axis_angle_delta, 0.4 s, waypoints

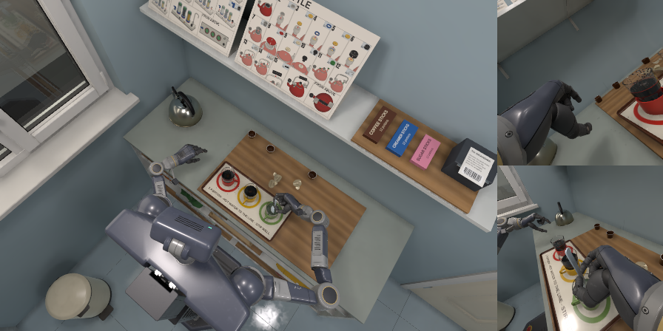R 458 -98 976, -50 56 -66, 73 68 2, 0, tips 18 36 106, 19 57 108, 6 45 63, -10 43 56, -22 42 51. L 455 342 952, 66 -24 -71, -66 24 -71, 32, tips 15 -14 125, 15 -79 126, 6 -44 74, -10 -40 66, -22 -39 60. Base. Camera -5 -210 2347, 37 22 -91, 60 -80 5

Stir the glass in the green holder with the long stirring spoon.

right position: 0.2 -0.3 -1.0; rotation: -0.50 -0.85 -0.19 0.2; gripper: 0.1; thumb: 0.1 0.5 -0.2; index: 0.1 -0.5 -0.3; middle: 0.0 -0.1 0.1; ring: 0.0 0.0 0.0; little: 0.0 0.0 0.0
left position: 0.0 0.0 0.0; rotation: -0.72 0.67 -0.18 0.1; gripper: 3.3; index: 0.0 -0.1 0.0; middle: 0.0 0.0 0.0; ring: 0.0 0.0 0.0; little: 0.1 0.0 -0.1
base: 0.0 0.0 0.0
